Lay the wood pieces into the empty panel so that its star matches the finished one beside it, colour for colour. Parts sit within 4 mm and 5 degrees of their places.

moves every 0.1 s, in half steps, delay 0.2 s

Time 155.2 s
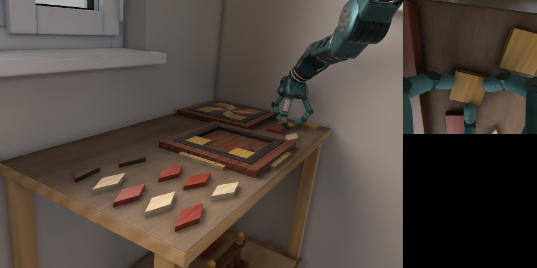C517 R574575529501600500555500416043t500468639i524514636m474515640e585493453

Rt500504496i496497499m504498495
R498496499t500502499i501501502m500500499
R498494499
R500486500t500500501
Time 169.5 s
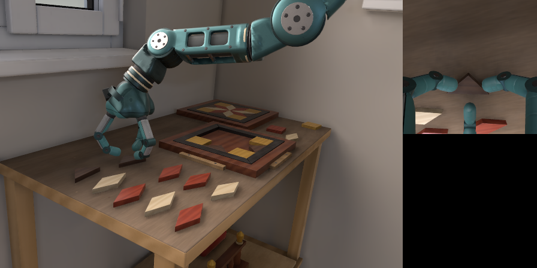C517 R464574431501600498597499525040t500472637i524514636m475514637e540496416

R500516500
hold
hold
hold
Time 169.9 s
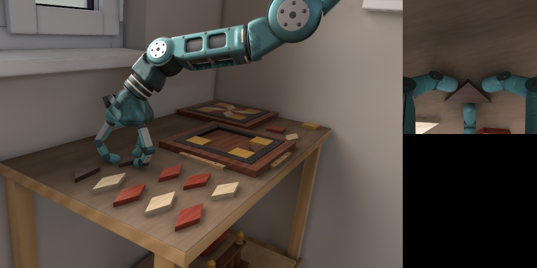C517 R464578431501600498597499525039t500472637i524514636m475514637e538495416

Rt500505500i495497500m505497500
Rt500511500i491495500m510494500
Rt500501499i498499499m502499499
Rt500501499i498499499m503499498
R500502500t500500499i499499499
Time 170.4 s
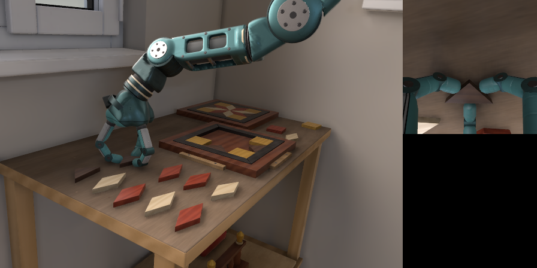C517 R464578431501600498597499525027t500479637i519511637m481511637e538495416

Ri497498499m503498499
R500498500
R500494500
R500486500
